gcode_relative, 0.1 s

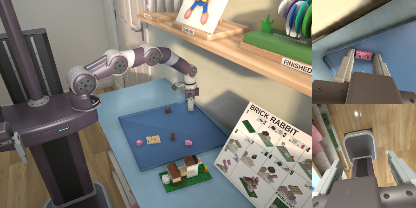R 335 -97 260, 0 0 -100, 0 -100 0, 94. L 20 751 18, 4 5 -100, 81 -59 1, 39. Base. Camera 974 114 742, -78 34 -52, 43 90 -5

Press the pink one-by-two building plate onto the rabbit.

T2 G91 G1 X0.1 Y-0.2 Z0.3 A0.4 B0.1 C0.0 S0.5
